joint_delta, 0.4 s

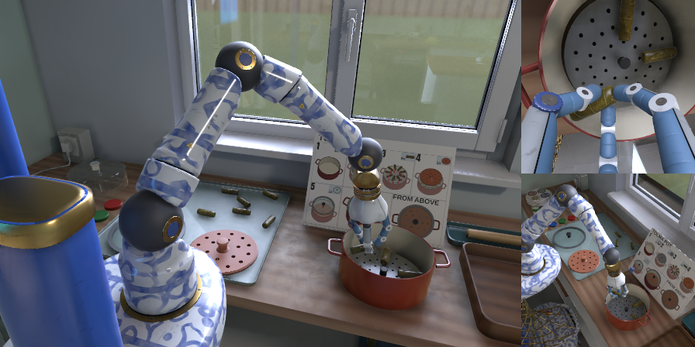R joints 15 42 -46 104 44 40 38, 383 -391 121, 10 -17 -98, -53 -84 9, 17, tips 0 -17 146, 13 7 146, -15 9 147. Torso joints 556. Base. Camera -427 -357 702, 85 27 -45, 30 -95 1

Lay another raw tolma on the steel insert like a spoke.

R545561566507575430439485t500502499i498499499m502499499 B500500500
